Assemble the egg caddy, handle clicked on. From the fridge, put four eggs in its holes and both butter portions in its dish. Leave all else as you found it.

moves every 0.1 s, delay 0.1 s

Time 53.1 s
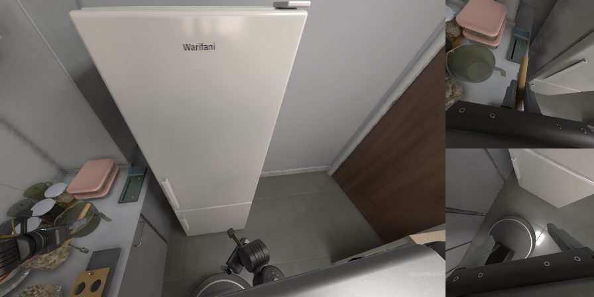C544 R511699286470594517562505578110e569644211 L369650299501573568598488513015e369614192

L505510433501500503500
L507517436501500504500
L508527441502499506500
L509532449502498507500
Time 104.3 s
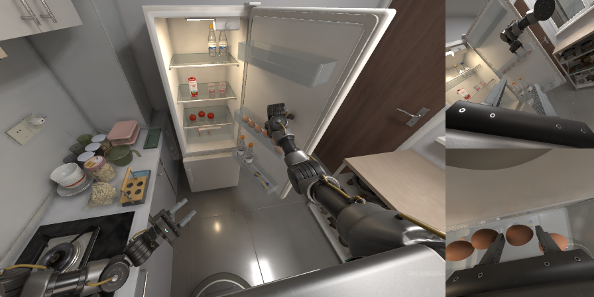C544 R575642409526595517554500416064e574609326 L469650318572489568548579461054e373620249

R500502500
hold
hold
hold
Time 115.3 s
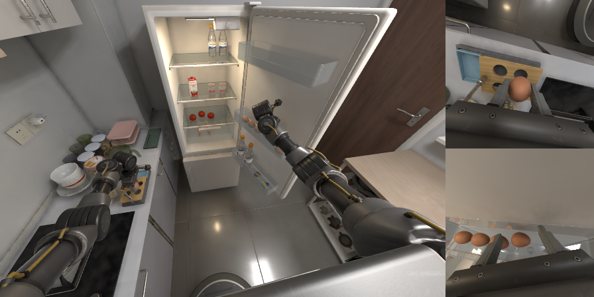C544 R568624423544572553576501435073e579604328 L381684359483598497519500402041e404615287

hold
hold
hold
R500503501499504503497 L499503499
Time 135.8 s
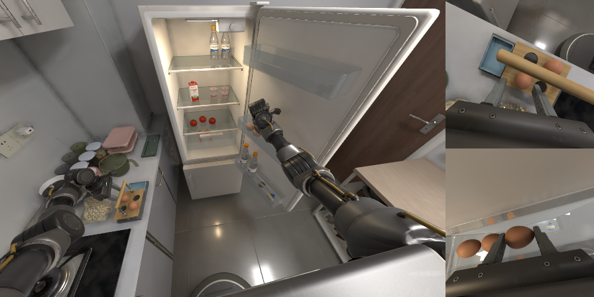C544 R562633412541588525549502413056e569604329 L365683347521596516540506409053e389613280

R486469503513488483500 L487460509517487521500
R476475506510478490500 L495455514520490522500
R467480504507471494500 L511453518524496521500
R460484497505468495500 L528453521526502519500
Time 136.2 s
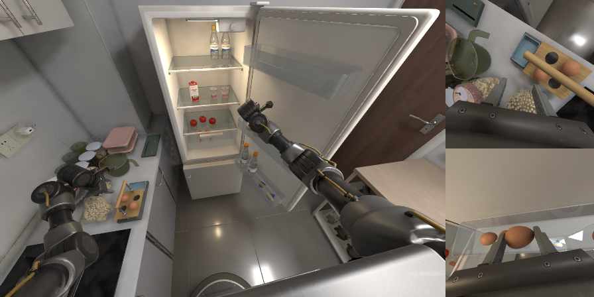C544 R555621414550572548566504425056e575602330 L360666351488591540548540422053e397627270

R453489486504467496500 L546458520526508513500
R450494477502467497500 L557465518525513508500
R448500469501468498500 L565474513523517503500
R446505462500469499500 L570481507521518500500e518518471
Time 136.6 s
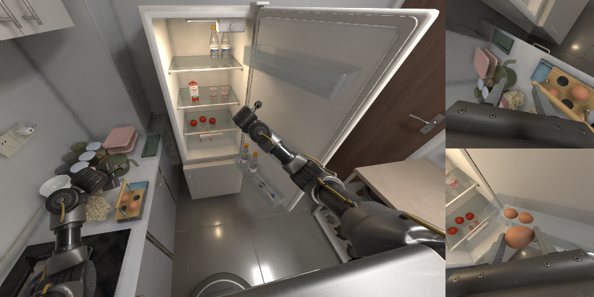C544 R536617407526567570593503463056e577610325 L379651359481569569530572437053e401637255

R448509455499471499500 L573488501518519496500e524518474
R451512452499473499500 L574492495516520493500e524515476
R453515449499475500500 L574496489515522490500e522513475
R455517447499477500500 L573498484515522488500
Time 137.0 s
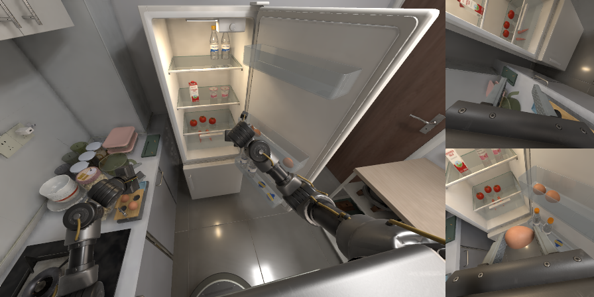C544 R515621389497567574600501503056e571624313 L408646359505551586519584449053e409644244

R457520446500478501500 L572501478513523486500
R460521446500478501500 L570503474512523484500
R462523446500478501500 L566504469511524482500
R464524446501479501500 L563505464511524480500e511505479
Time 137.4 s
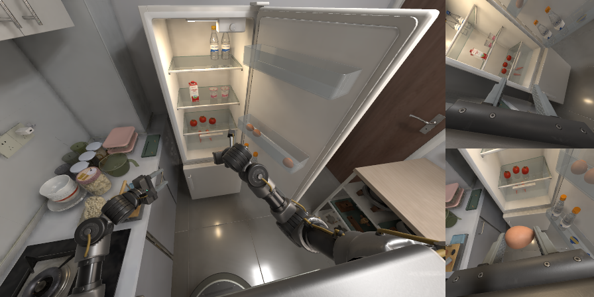C544 R498629367474568569594502534056e565638297 L436647350540531586522588458053e416648234

R465527444502479501500 L558505460510525479500e509504482
R467529444503479501500 L553506458508525478500e506502487
R470530444504478500500 L545506457507524478500
R473530448505479500500e526507476 L538506457506523478500
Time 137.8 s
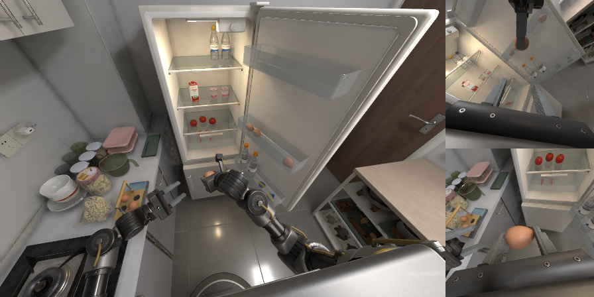C544 R485640344454565560580501560056e563646277 L459649335572504569534585460053e420649227

R479526457504483500500e530501493 L527505465505519481500
R485520469503488500500e525498501 L518503475503514486500
R492511484501493500500e511499498 L509502488501507493500
Re503500498 L503501495
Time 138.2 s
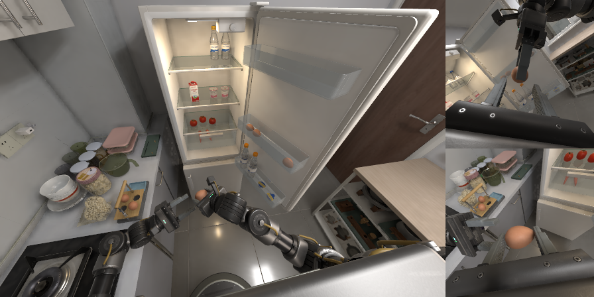C544 R477649328442562552565498576056e574647272 L470650322584482551543579456053e419649227

hold
hold
hold
L504499502500495500500
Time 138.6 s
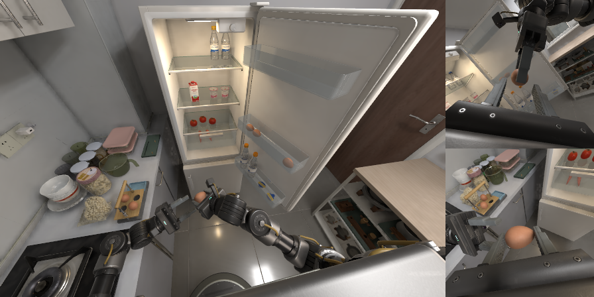C544 R477650328441562552564497577056e575648272 L470651321584482550544578456053e419649227

L508498503500490499500
L514496504500486499500
L516495507500485500500
L517495510500489500500
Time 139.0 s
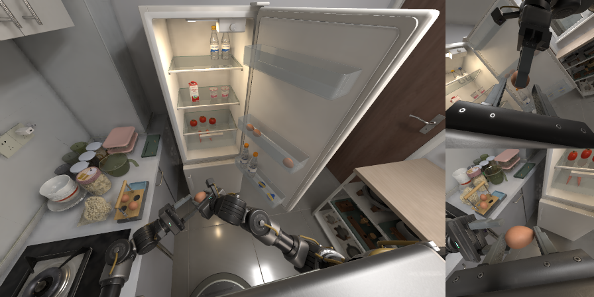C544 R477650328441562552564498576056e574648272 L474650323576481562550578462053e427650221

L515496513
L512497512
L508498509
hold
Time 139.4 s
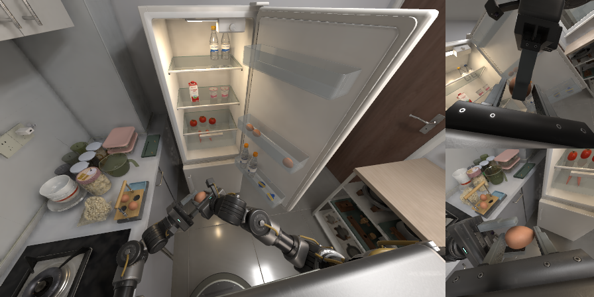C544 R477650328441562551564498576056e574648271 L479648327572481567552578466053e436651220

L501499500
hold
hold
hold
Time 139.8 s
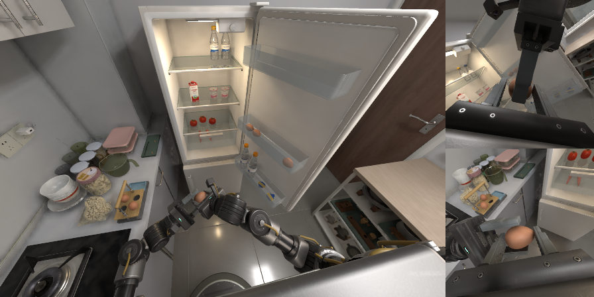C544 R477650328441562552564498576056e574648272 L480648328572481567552578466053e437651221

L500500500500500500497
hold
hold
L500500500500500500497
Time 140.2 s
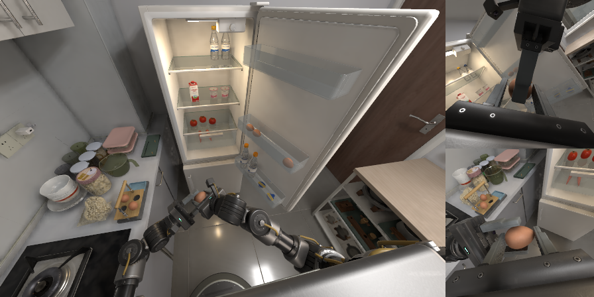C544 R477650328441562552564498576056e574648272 L480648328572481567552578466050e437651221

hold
L500500500500500500497
hold
L500500500500500500497
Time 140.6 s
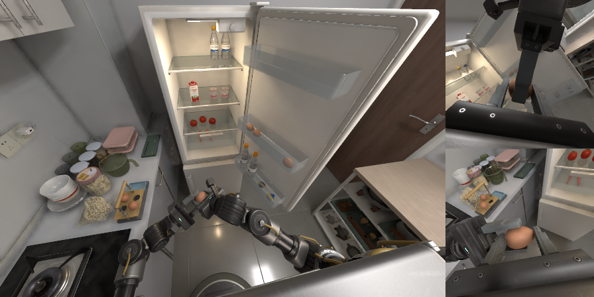C544 R477650328441562552564498576056e574648272 L480648328572481567552578466044e437651221

hold
L500500500500500500497
hold
hold
L500499500500500500497
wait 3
R500501500500500500517
hold
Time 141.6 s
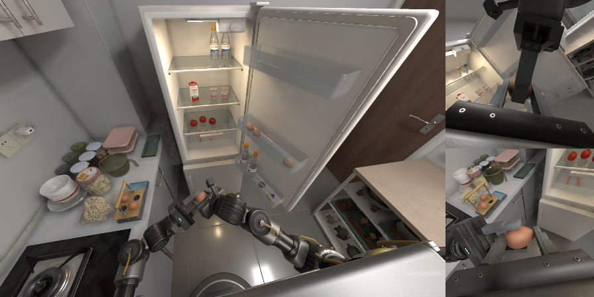C544 R477649328441562552564498576056e574648272 L480648328572481567552578465042e437651221

L500500500
hold
R503495498 L496503503
R509489494 L489509508
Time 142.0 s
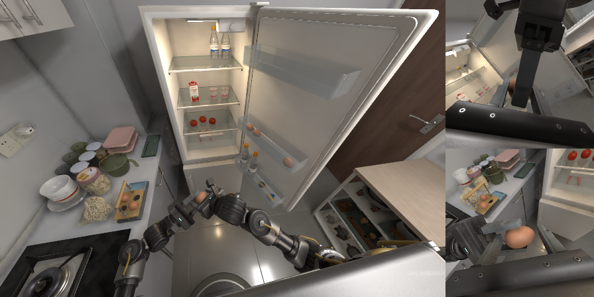C544 R477650328441562552564498576073e574648272 L480648328572481567552578465042e437651221

R517484502500504502500 L481512510495502502500
R523481519499511505500 L474509507487506506500
R525481540499518507500e511495519 L466503502479509511500e459495515
R525483554499522508500e512489535 L458497497474510513500
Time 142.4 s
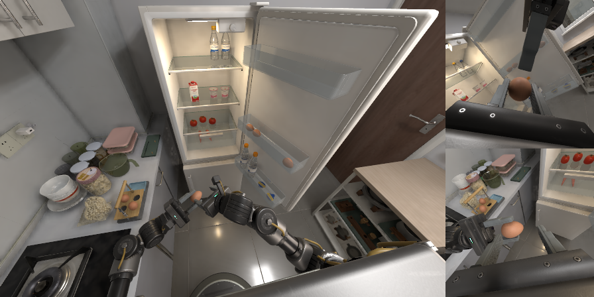C544 R483644330443561555569500572073e575648269 L473652331575489565549577458042e429651225

R527485563498523507500e511485545 L450494495473510514500e428481523
R530483566498523506500e507481547 L442492495474509515500e406464526
R532481564498523504500e506477550 L436493496475507515500e397448526
R533481560498523503500e506474549 L433494497477505513500e404436525
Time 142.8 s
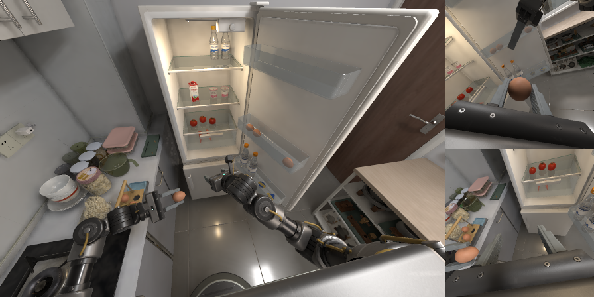C544 R493637353456557569587509548073e578643284 L454649329581525552528563427042e401643234

R535480558498523502500e506471549 L431495497480504512500e418429523
R538479557497523501500e506468546 L431497499482503512500e434427522
R541480555497523500500e505467543 L431499500483502512500e450431522
R543482553497523499500 L431501502484501511500e464437523
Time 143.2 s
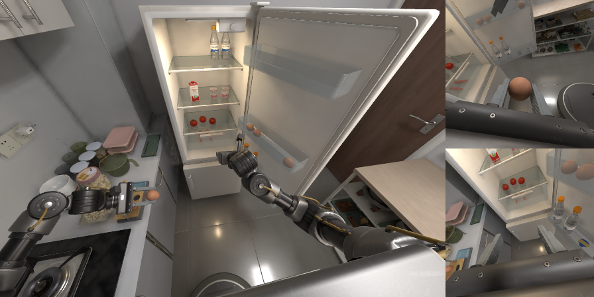C544 R507629377478559578597514518073e580632303 L427648328577552536514542410042e368616243

R545484551496524499500 L430504502484500511500e474441526
R546485550495525499500 L429508503485499512500e484445530
R548489548494526499500 L431513504486498512500e493452535
R551493546493527500500 L433519505486498512500e504457542
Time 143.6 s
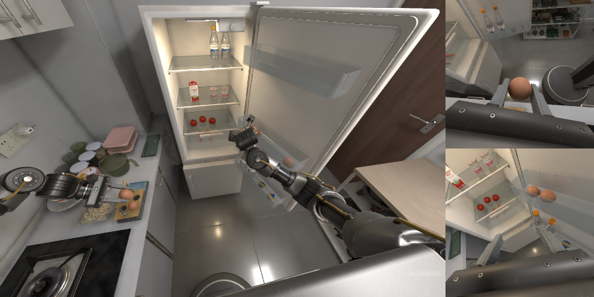C544 R524623398505563577598513484073e579620317 L398649329568570523509523403042e356591253

R551500543492528500500 L440528506487497513500e513469548
R550505541491528501500 L448538508488496514500e525481552
R545508536491525501500 L462548509490495514500e532499549
R534508527492520501500 L480556509492495513500e535516540
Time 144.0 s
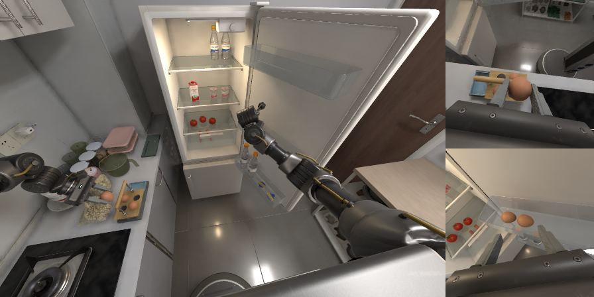C544 R545622417532571563584509447073e573608327 L373660330555583512512506401042e360578271

R522507517495514501500 L497558507495496511500e533529527
R510504506 L508549504497497508500e525529514
R503501500499501500500 L510534502499498505500
L508518501
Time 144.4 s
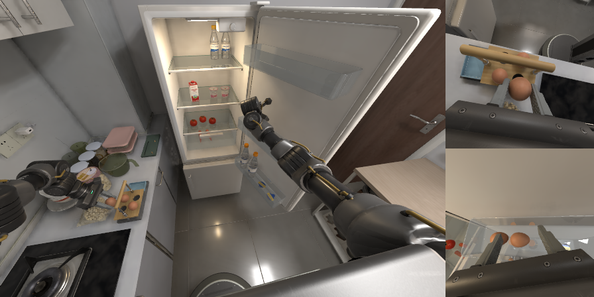C544 R555625425543576549571505429073e565600332 L368680333542590507518500402042e373586282

hold
L502502501500500501500
hold
L501500500
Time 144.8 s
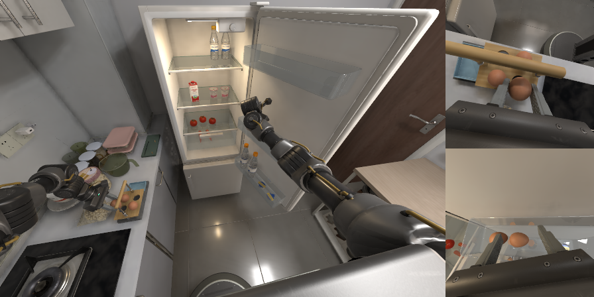C544 R555624425543576548571505430073e565600332 L370684333540591508519500402042e374589284

hold
R500500499500500500497
R500505500498497503500 L501503499
R499510501494494508497 L502506498
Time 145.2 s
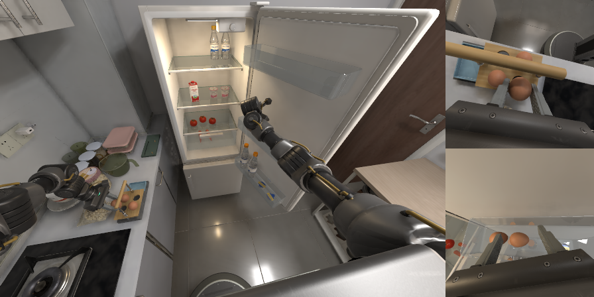C544 R555624425543576548571505430070e565600332 L370684334539592508519500402042e374589283

R498517502490490513500 L504511498500500499500
R497521501487486517497 L504513499
R497523501487486517500 L503514499
R498522501489489514497 L501513500
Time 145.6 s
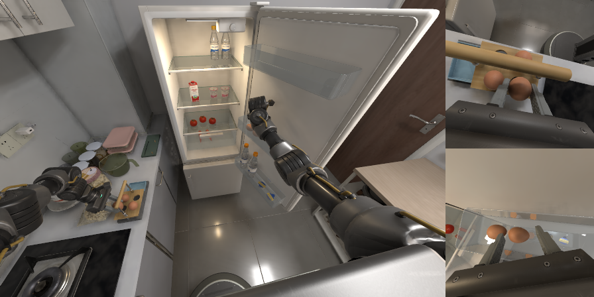C544 R554630425524587542579508439064e561602331 L371688333540591508519500402042e377592284

R497518501493493508500 L501511501
R497515502 L500508501
R498513503 L499506501
R498512502 L499504500
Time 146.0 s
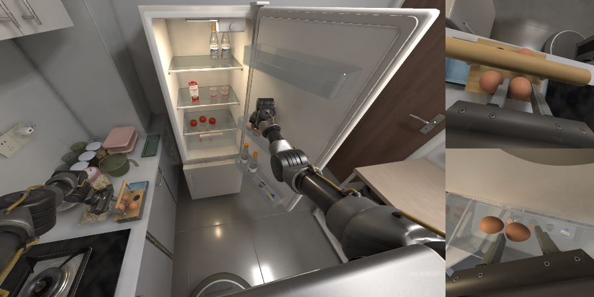C544 R553639426507594534584513447061e558600331 L371693333540591507519500402042e381596286

R498510502
R499509501
R499504501
L500501499
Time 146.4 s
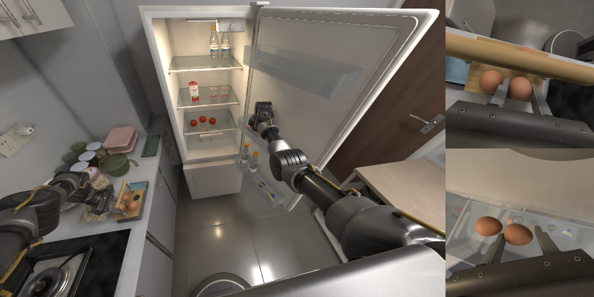C544 R552643427508594534584513447061e557600332 L371694333540591508519500402042e383596287

hold
hold
L500500500
hold
hold
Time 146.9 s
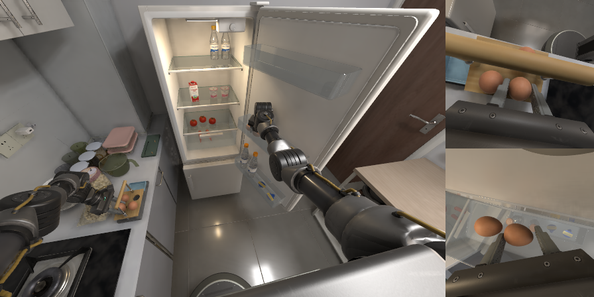C544 R552643427508594534584513447061e556600331 L371694333540591508519500402042e383597287

hold
R500500500500500501497 L500500499500500500505
hold
R500500500500500500497
hold
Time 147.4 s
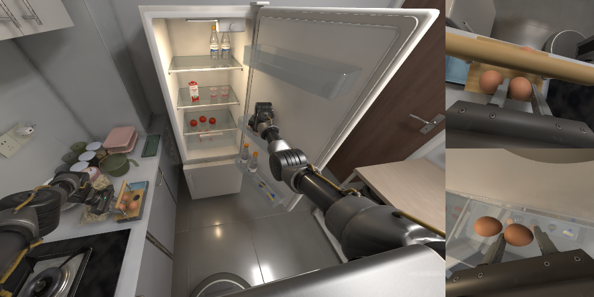C544 R552643427507594534584513447058e557600331 L371694333540591508519500402042e383597287

R501499500500500500497
L500499501
R500500500500500500497
hold
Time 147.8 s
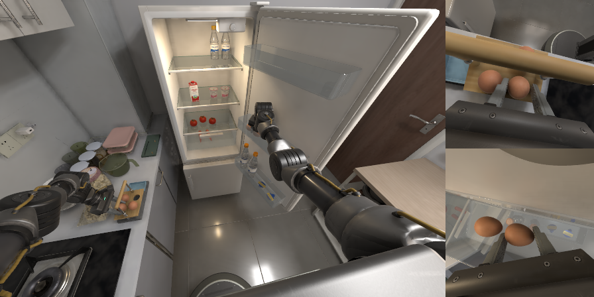C544 R552643427507594534584513447053e557600332 L371694333540591508519500402047e383597287

R500498499 L500498500
R501492498 L498492499
R502485497501500499500 L495483497501499499500
R503476495502500498500 L491469494503498496500
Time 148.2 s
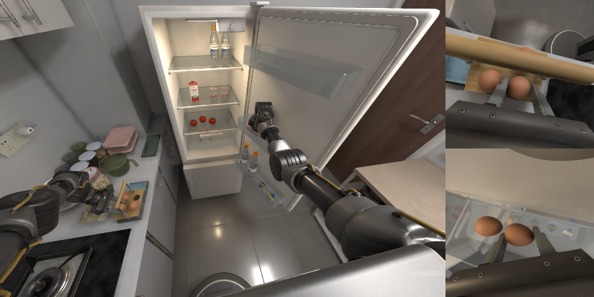C544 R552642427507594534584513447053e557600331 L371693333540591508519500402047e382596287

R502470494503500495500 L490460490506498492500
R499466495507500488500 L495455487511496489500
R496467496511500482500 L502456485515495486500
R489470495513497482500 L508458487518494486500
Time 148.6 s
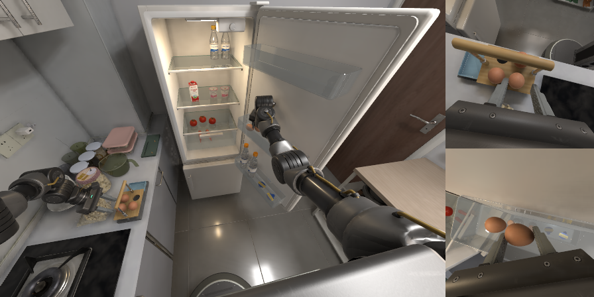C544 R553631425515591539585509447053e559602330 L368679330548586516523506403047e365588272

R479473493512492487500 L521464489519494489500
R471477492511487492500 L532468492520494492500
R462483488512482495500 L544470493521495493500
R449494481514478497500 L557473494523495494500
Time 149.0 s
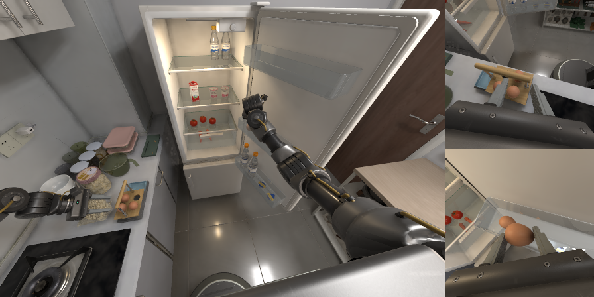C544 R545620422527578556590500457053e566605329 L375664326556572541532527409047e352588242

R440506473515475499500 L567477494523496496500
R439515468514475500500 L571481495522496497500e502510472
R444522464512475501500 L572485496520497497500
R447527461510476502500 L574488496519498498500
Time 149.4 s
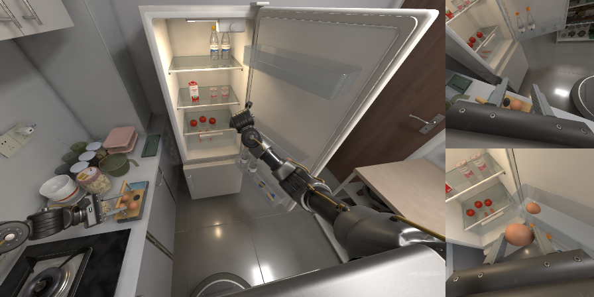C544 R523620412507564576599503488053e568617321 L399655325556553564538551423047e350591224

R452528457509476502500 L573491496518499499500
R454528451507477502500 L573492495517499499500
R458527447506477501500e507530458 L572493494516500498500
R461525444504478501500e508526460 L572493493514500497500
